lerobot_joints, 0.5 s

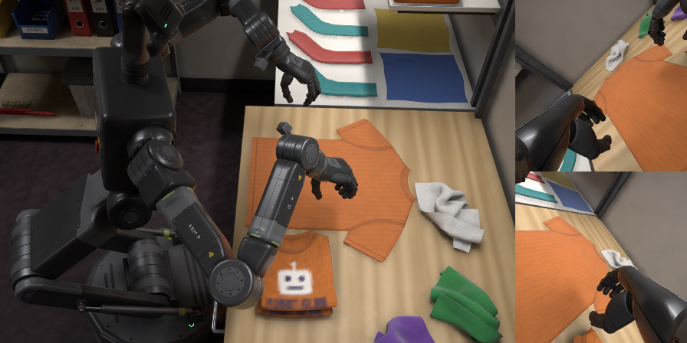R joints 61 68 -27 126 70 -89 35, 454 -299 931, 0 0 -100, 98 17 0, 40, tips 15 19 124, 21 73 125, 4 75 125, -12 74 122, -28 78 109. L joints 108 28 -78 114 71 -84 61, 468 2 968, 0 0 -100, -89 45 0, 30, tips 16 -27 123, 21 -70 125, 4 -73 125, -12 -72 122, -28 -75 110. Torso joints 179. Base. Camera 53 -1154 2009, 17 66 -74, 97 -26 0
{"right_j1.pos": 60.8, "right_j2.pos": 68.2, "right_j3.pos": -27.4, "right_j4.pos": 125.9, "right_j5.pos": 70.5, "right_j6.pos": -89.2, "right_j7.pos": 35.2, "right_grip.pos": 42, "right_thumb_x.pos": 15.0, "right_thumb_y.pos": 19.1, "right_thumb_z.pos": 124.1, "right_index_x.pos": 20.9, "right_index_y.pos": 73.5, "right_index_z.pos": 125.3, "right_middle_x.pos": 4.1, "right_middle_y.pos": 74.7, "right_middle_z.pos": 125.2, "right_ring_x.pos": -12.4, "right_ring_y.pos": 74.2, "right_ring_z.pos": 121.7, "right_little_x.pos": -27.6, "right_little_y.pos": 78.0, "right_little_z.pos": 108.8, "left_j1.pos": 108.3, "left_j2.pos": 27.6, "left_j3.pos": -77.6, "left_j4.pos": 114.1, "left_j5.pos": 71.5, "left_j6.pos": -83.6, "left_j7.pos": 60.6, "left_grip.pos": 31, "left_thumb_x.pos": 15.8, "left_thumb_y.pos": -26.7, "left_thumb_z.pos": 123.2, "left_index_x.pos": 20.9, "left_index_y.pos": -69.6, "left_index_z.pos": 124.5, "left_middle_x.pos": 4.1, "left_middle_y.pos": -73.0, "left_middle_z.pos": 124.9, "left_ring_x.pos": -12.4, "left_ring_y.pos": -72.4, "left_ring_z.pos": 121.7, "left_little_x.pos": -27.6, "left_little_y.pos": -74.8, "left_little_z.pos": 109.5, "t1.pos": 179.2, "forward.pos": 0.0, "left.pos": 0.0, "turn_left.pos": 0.0}

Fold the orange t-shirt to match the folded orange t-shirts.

{"right_j1.pos": 67.7, "right_j2.pos": 55.3, "right_j3.pos": -34.1, "right_j4.pos": 119.6, "right_j5.pos": 65.3, "right_j6.pos": -92.6, "right_j7.pos": 31.5, "right_grip.pos": 37, "right_thumb_x.pos": 14.7, "right_thumb_y.pos": 21.7, "right_thumb_z.pos": 124.2, "right_index_x.pos": 20.9, "right_index_y.pos": 72.0, "right_index_z.pos": 125.6, "right_middle_x.pos": 4.1, "right_middle_y.pos": 72.7, "right_middle_z.pos": 125.5, "right_ring_x.pos": -12.4, "right_ring_y.pos": 72.5, "right_ring_z.pos": 121.7, "right_little_x.pos": -27.7, "right_little_y.pos": 75.3, "right_little_z.pos": 109.2, "left_j1.pos": 104.6, "left_j2.pos": 33.0, "left_j3.pos": -77.0, "left_j4.pos": 118.3, "left_j5.pos": 75.7, "left_j6.pos": -74.9, "left_j7.pos": 44.4, "left_grip.pos": 35, "left_thumb_x.pos": 15.4, "left_thumb_y.pos": -21.8, "left_thumb_z.pos": 123.9, "left_index_x.pos": 20.9, "left_index_y.pos": -71.5, "left_index_z.pos": 125.1, "left_middle_x.pos": 4.1, "left_middle_y.pos": -71.2, "left_middle_z.pos": 125.2, "left_ring_x.pos": -12.4, "left_ring_y.pos": -71.9, "left_ring_z.pos": 121.7, "left_little_x.pos": -27.8, "left_little_y.pos": -74.0, "left_little_z.pos": 109.5, "t1.pos": 179.6, "forward.pos": 0.0, "left.pos": 0.0, "turn_left.pos": 0.0}
